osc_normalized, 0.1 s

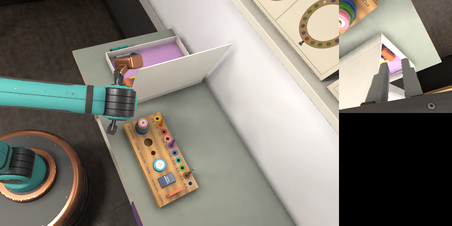R 473 -164 1000, 28 42 -86, -82 58 2, 20. Camera 230 -516 1743, 43 25 -87, 74 -64 18

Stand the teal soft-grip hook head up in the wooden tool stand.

[0.048, 0.139, -0.007, -0.007, 0.058, -0.052, 0.64]
